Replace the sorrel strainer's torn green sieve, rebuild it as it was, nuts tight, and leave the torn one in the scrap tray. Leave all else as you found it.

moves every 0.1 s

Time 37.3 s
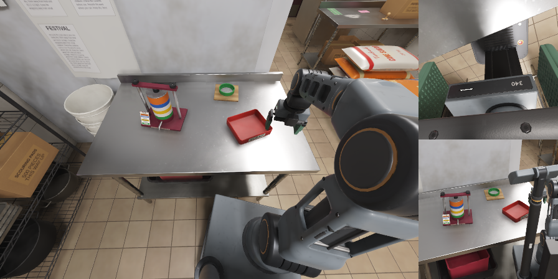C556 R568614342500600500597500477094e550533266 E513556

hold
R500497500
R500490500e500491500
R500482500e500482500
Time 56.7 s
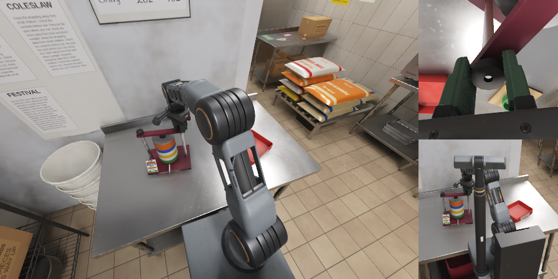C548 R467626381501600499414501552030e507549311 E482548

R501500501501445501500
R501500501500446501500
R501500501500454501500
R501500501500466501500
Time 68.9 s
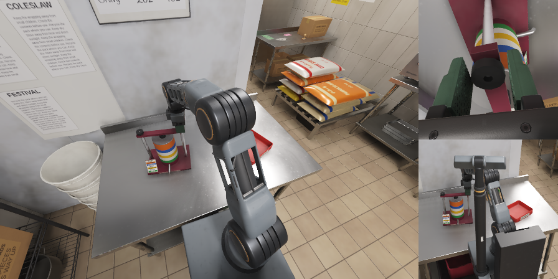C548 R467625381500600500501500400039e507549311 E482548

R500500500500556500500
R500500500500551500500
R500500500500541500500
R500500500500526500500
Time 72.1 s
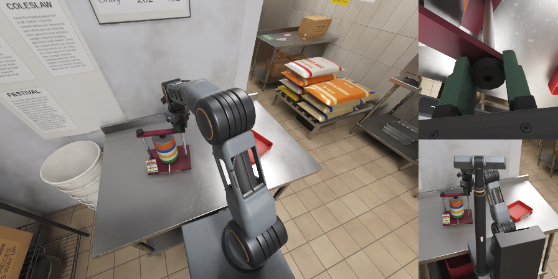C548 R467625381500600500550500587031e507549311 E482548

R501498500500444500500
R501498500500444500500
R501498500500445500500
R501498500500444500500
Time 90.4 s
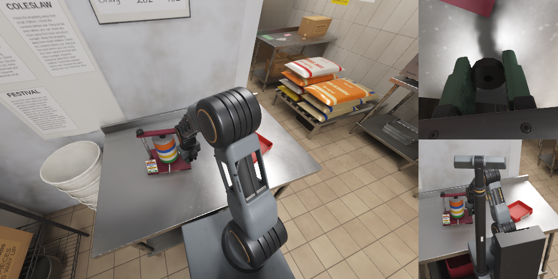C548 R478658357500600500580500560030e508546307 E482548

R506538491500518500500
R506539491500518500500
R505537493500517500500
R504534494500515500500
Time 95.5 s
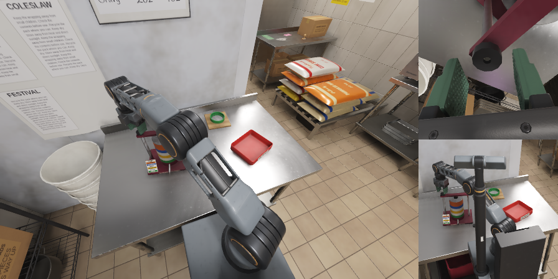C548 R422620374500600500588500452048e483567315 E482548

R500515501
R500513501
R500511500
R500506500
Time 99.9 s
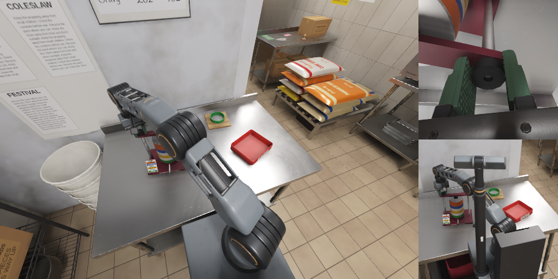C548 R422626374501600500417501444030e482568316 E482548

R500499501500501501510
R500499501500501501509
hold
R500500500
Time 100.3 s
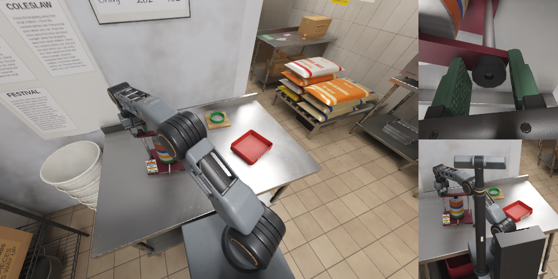C548 R422625374500600500417500445040e482568316 E482548

R500501499500502500500
R500500499500513500500
R500500500500526500500
R500500500500540500500
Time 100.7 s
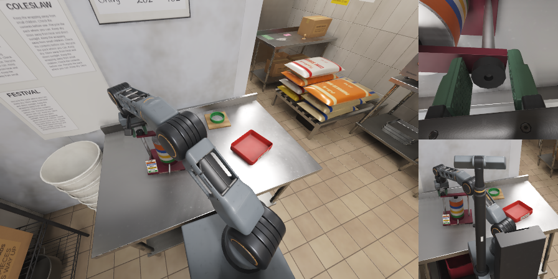C548 R422626374500600500405500469039e482568316 E482548

R500500500500550500500
R500500500500554500500
R501500500500555500500
R501500500500556500500
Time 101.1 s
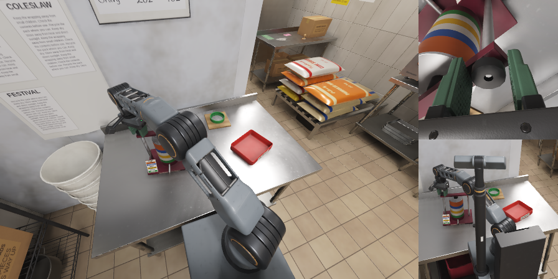C548 R422626374500600500411500546039e483568316 E482548

R500500500500556500500
R500500500500556500500
R500500500499556500500
R500499500499556500500
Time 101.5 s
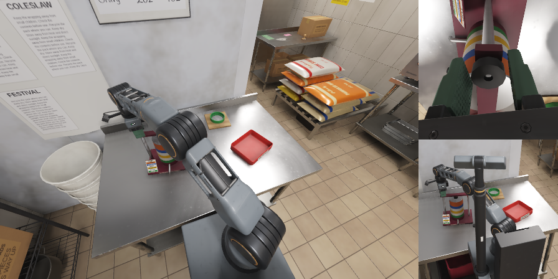C548 R422626374500600500474500597039e483568316 E482548

R500500500500556500500
R500500500500556500500
R500500500500556500500
R500500501500556500500
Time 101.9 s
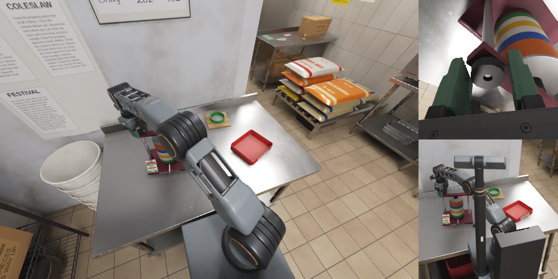C548 R422626374500600500554500584039e482568316 E482548

R500500500500556500500
R500500500500555500500
R500500500500555500500
R500500500500555500500
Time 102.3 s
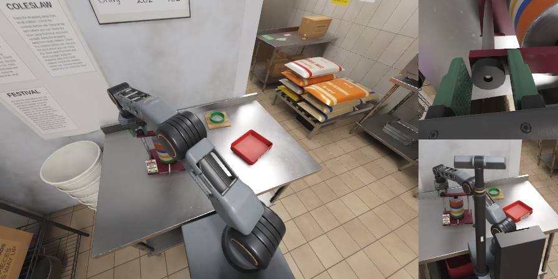C548 R422626374500600500598500518039e482568316 E482548

R501500500500556500500
R501499500500556501500
R500499500500555501500
R500500500499555500500
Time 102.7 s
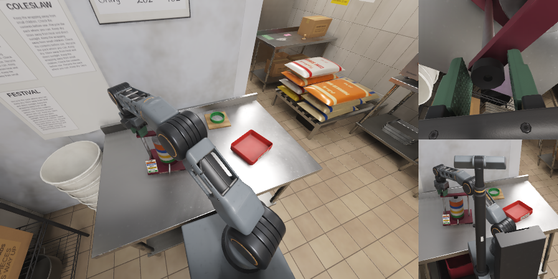C548 R422625374500600500580500440039e483568316 E482548

R500501500499556500500
R500500500500556500500
R500499500500556500500
R500500500500556500500
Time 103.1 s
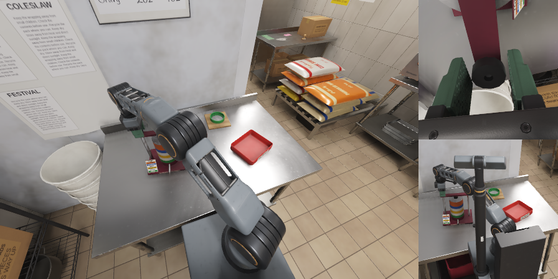C548 R422625374500600500509500400039e482568316 E482548

R500500500500554500500
R500500500500545500500
R500500500500534500500
R500500500500519500500
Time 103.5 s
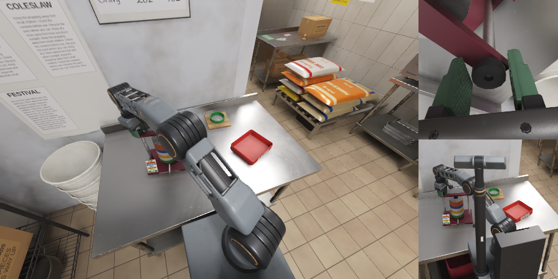C548 R422626374500600500451500413039e483568316 E482548

hold
hold
R500500500500500500461
hold
hold
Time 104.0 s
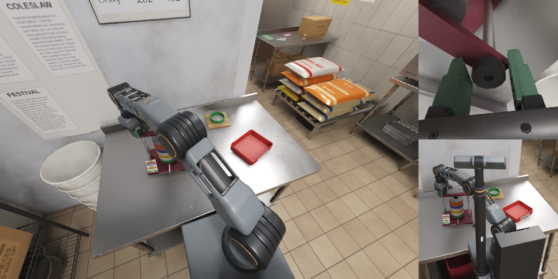C548 R422626374500600500449500414035e483568316 E482548

hold
hold
hold
R501500500500498500500
R501500500500487500500
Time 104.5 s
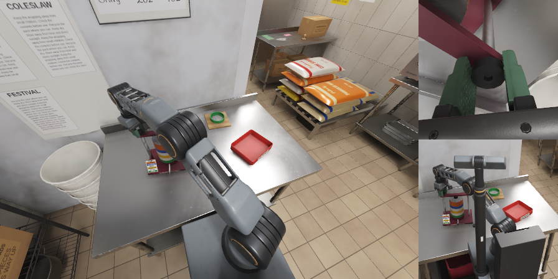C548 R422626374500600500449500414030e483568316 E482548

R501500500500474500500
R501500500500460500500
R501499500500449500500
R501499500500445500500
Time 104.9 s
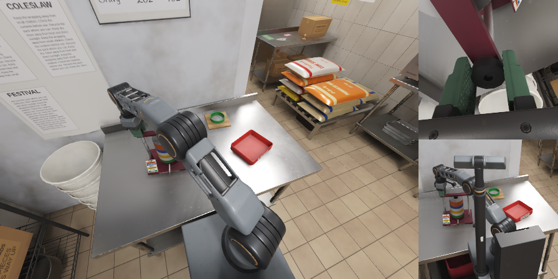C548 R422625374500600500502500400030e483568316 E482548

R501499500500444500500
R501499500500445500500
R501499500500445500500
R501499500501444500500
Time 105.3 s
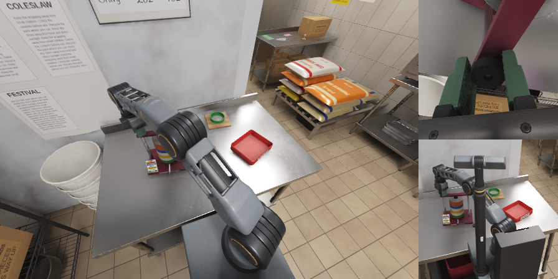C548 R422625374500600500575500434030e483568316 E482548

R501499500501445500500
R501499500500445500500
R500499500500444500500
R500499500500444500500
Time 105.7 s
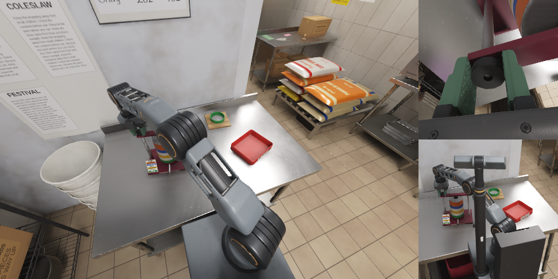C548 R422625374500600500599500511030e483568316 E482548

R500499501500444500500
R501498501500444500500
R501498501500444500500
R500498500500444500500
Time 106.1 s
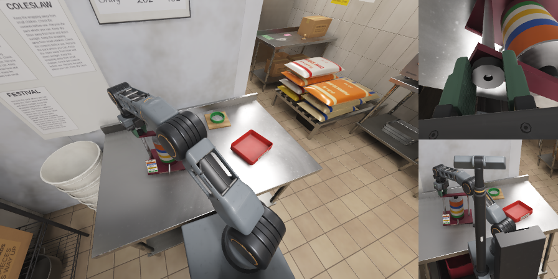C548 R422625374500600500560500580030e483568316 E482548

R500498500500444500500
R500498500500445500500
R500498500500445500500
R500498500500444500500
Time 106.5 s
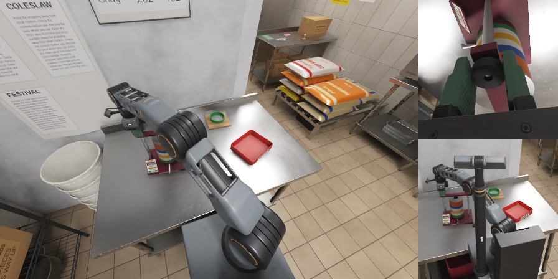C548 R422625374500600500481500598030e483568316 E482548

R500498500500444500500
R500498500500444500500
R500498500500445500500
R500498500500445500500
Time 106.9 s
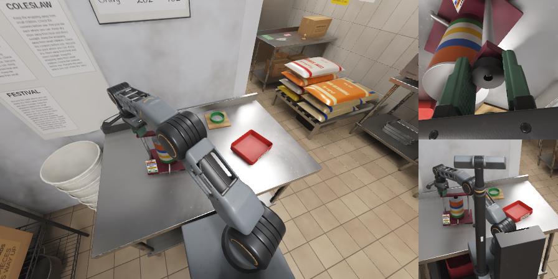C548 R422625374500600500415500553030e482568316 E482548

R501497500500444500500
R501497500500444500500
R501497500500446500500
R501497500500455501500
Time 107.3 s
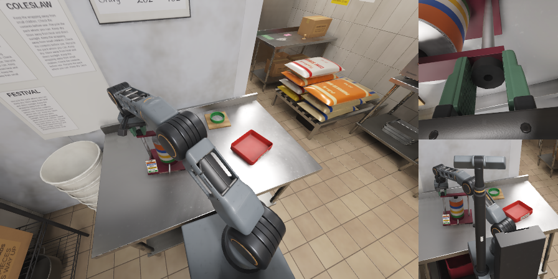C548 R422625374500600500404500474030e483568316 E482548

R500497500500466501500
R500497500500481500500
R500497500500494500500
hold
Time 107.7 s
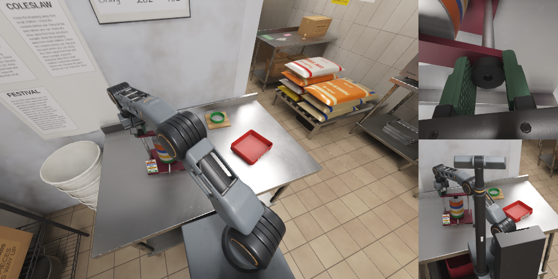C548 R422625374500600500417500445030e482568316 E482548

hold
R501497500500500501510
R501497500500500501509
R501497500500500500500
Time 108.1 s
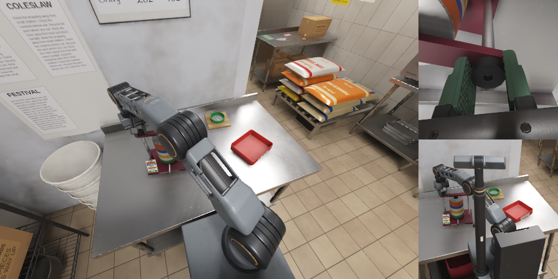C548 R422625374500600500417500445035e483568315 E482548

hold
hold
hold
R500501500500507500500
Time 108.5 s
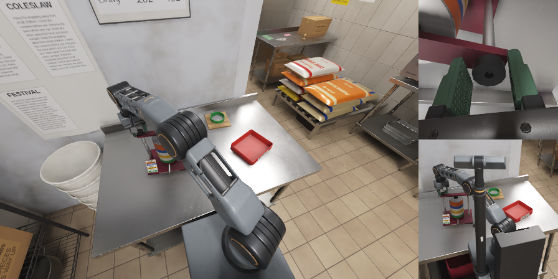C548 R422624374500600500416500446039e483568316 E482548

R500501500500519500500
R500501500500533500500
R500500500499545500500
R500499500499553500500
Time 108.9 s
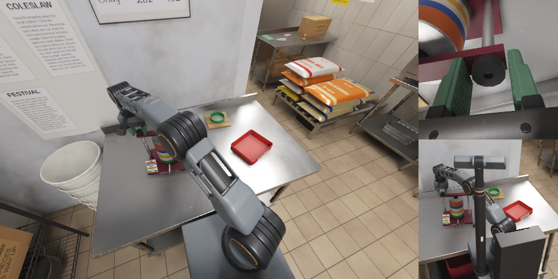C548 R422625374500600500400500497039e483568316 E482548

R500500500500556500500
R500500500500555500500
R500500500500555500500
R500500500500555500500
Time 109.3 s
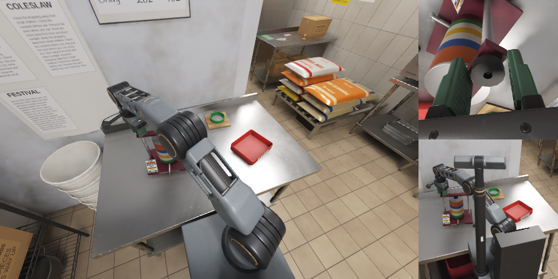C548 R422625374500600500430500571039e483568316 E482548

R500500500500556500500
R500500500499556500500
R501500500499555500500
R501501500500556500500
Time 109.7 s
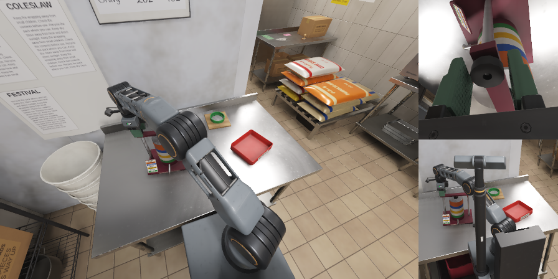C548 R422625374500600500505500600039e483568316 E482548

R500500500500556500500
R500500500500555500500
R500500500499555500500
R500500499499556500500
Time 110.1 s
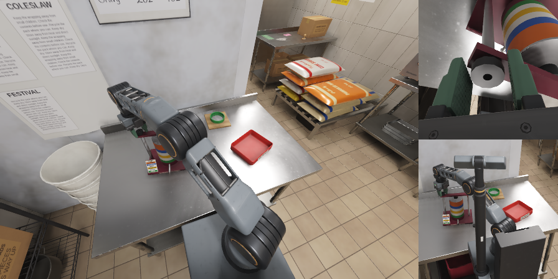C548 R422625374500600500577500564039e483568316 E482548

R500500500500556500500
R500500500500555500500
R500500500500556500500
R500500500500555500500
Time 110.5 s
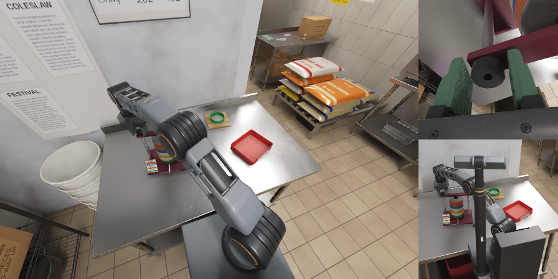C548 R422625374500600500599500486039e483568316 E482548

R500500500500556500500
R500500500499555500500
R501500500499556500500
R501500500500556500500
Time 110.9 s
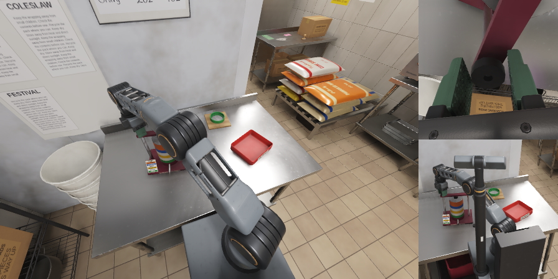C548 R422625374500600500557500418039e483568316 E482548

R500500500500556500500
R500500500500555500500
R500501501500555500500
R500500500500550500500
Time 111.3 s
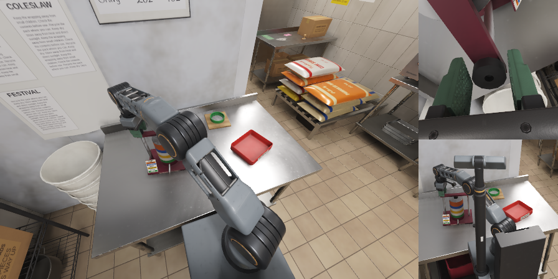C548 R422625374500600500479500402039e483568316 E482548

R500500500500540500500
R500500500500526500500
R500500500500512500500
hold
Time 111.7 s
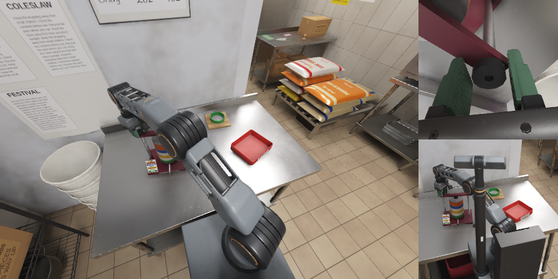C548 R422625374500600500449500414039e483568316 E482548

hold
R500500500500499500461
hold
hold
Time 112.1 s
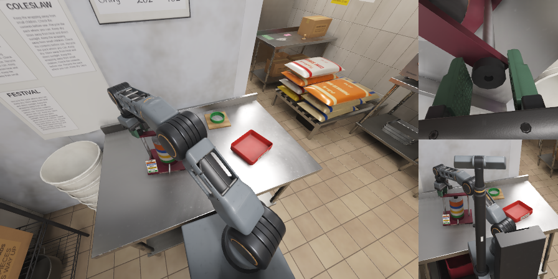C548 R422625374500600500449500414039e483568316 E482548

hold
hold
hold
hold
hold
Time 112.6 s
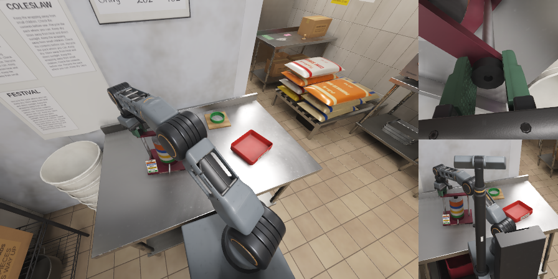C548 R422625374500600500450500414030e483568316 E482548

R501500500500493500500
R501499500500481500500
R501499500500467500500
R500499500500455500500
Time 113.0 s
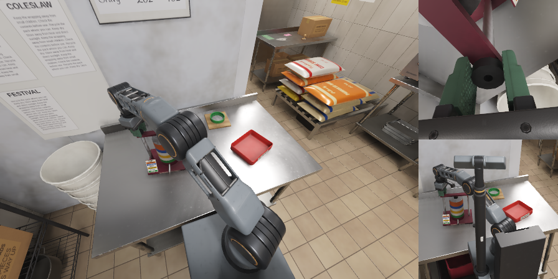C548 R422625374500600500483500401030e483568316 E482548

R500499500500447500500
R500499500500445500500
R501499500501444500500
R501499500501445500500
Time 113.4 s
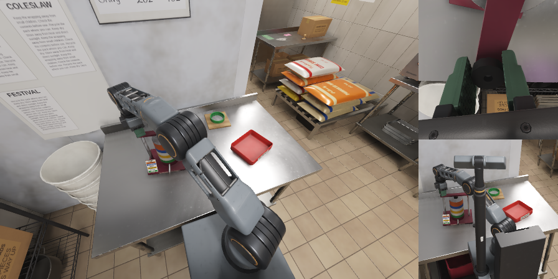C548 R422625374500600500560500420029e483568316 E482548

R500499500500445500500
R500499500500444500500
R500499500500444500500
R500498500500444500500
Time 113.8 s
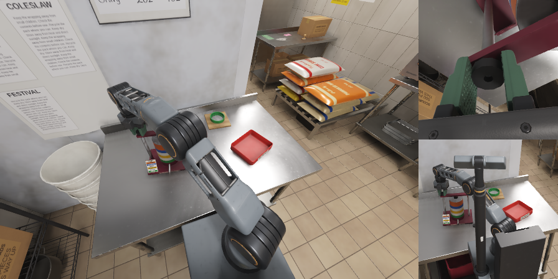C548 R422625374500600500599500490029e483568316 E482548

R500498500500444500500
R501498500500444500500
R501498500500444500500
R501498500500444500500
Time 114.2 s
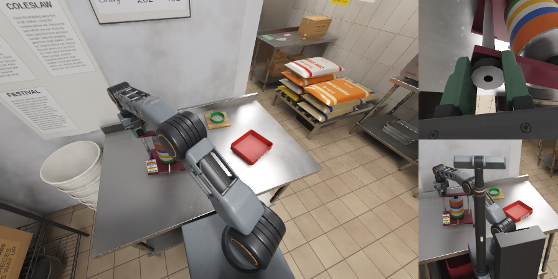C548 R422625374500600500574500567029e483568316 E482548

R501498500500445500500
R501498500501445500500
R501498500501445501500
R501498500500444500500
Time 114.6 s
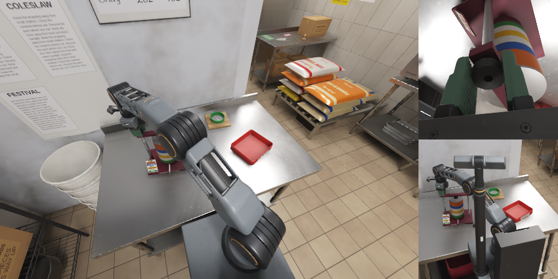C548 R422625374500600500502500600029e483568316 E482548

R501498500500445500500
R501498500500443500500
R501497500501444500500
R501497500501445501500
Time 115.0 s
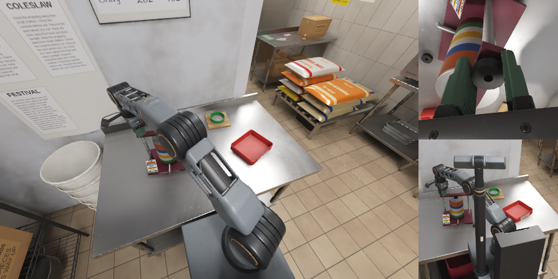C548 R422625374500600500428500569029e483568316 E482548

R501497501500444500500
R501497501500444500500
R501497501501444501500
R501497501501445501500
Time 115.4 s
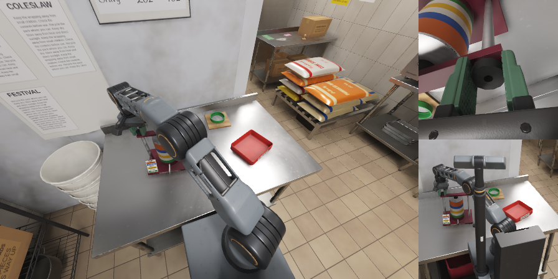C548 R422625374500600500400500493029e483568316 E482548

R500497501500450501500
R500497501500460501500
R500497501501473501500
R500497501500488501500
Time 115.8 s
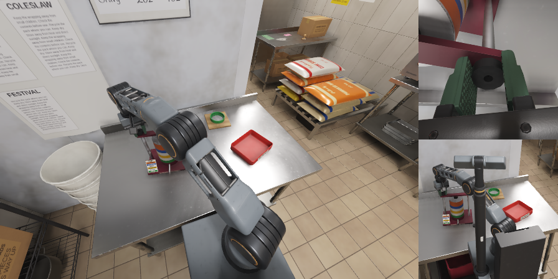C548 R422625374501600500416500445029e483568316 E482548

hold
hold
R500497501500500501510
hold
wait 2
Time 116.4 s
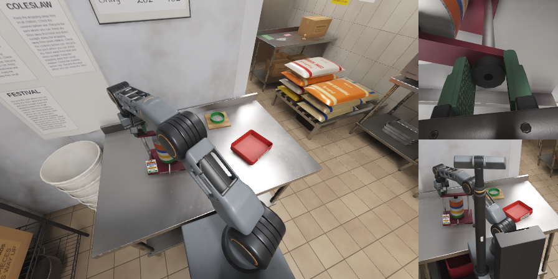C548 R422624374500600500417500444036e483568316 E482548

hold
hold
R500500500500502500500
R500500500500513500500
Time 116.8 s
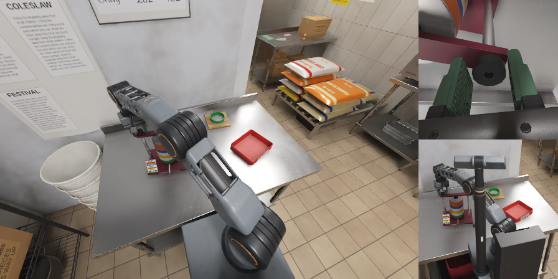C548 R422624374500600500415500447039e483568316 E482548

R500500500500526500500
R500501500500540500500
R500500500500550500500
R500500499500555500500
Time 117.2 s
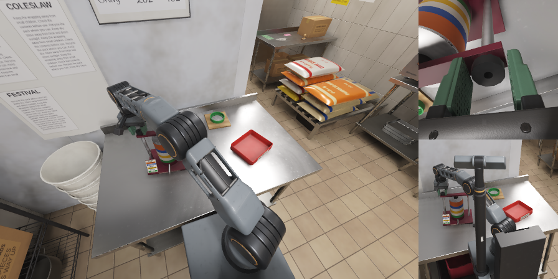C548 R422624374500600500400500507039e483568316 E482548

R500500499500556500500
R501500500499556500500
R501500500499555500500
R500501500499555500500
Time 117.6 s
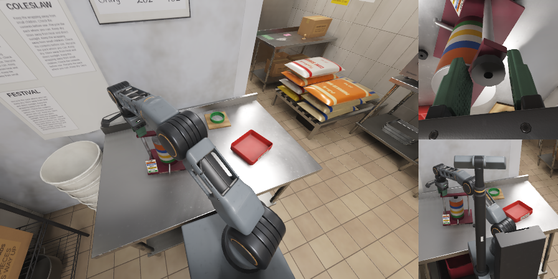C548 R422624374500600500438500578039e483568315 E482548

R500500500500555500500
R500500500500555499500
R500500500499555500500
R500501500499556500500
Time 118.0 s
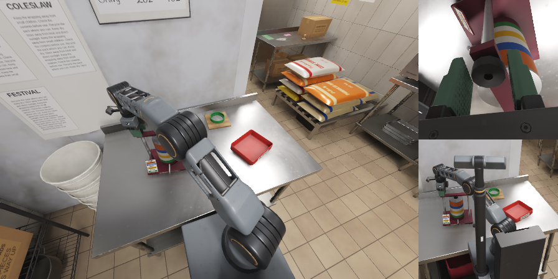C548 R422625374500600500515500599039e483568316 E482548

R501500500500557500500
R500500500500556500500
R500500500500556500500
R500500500500556500500
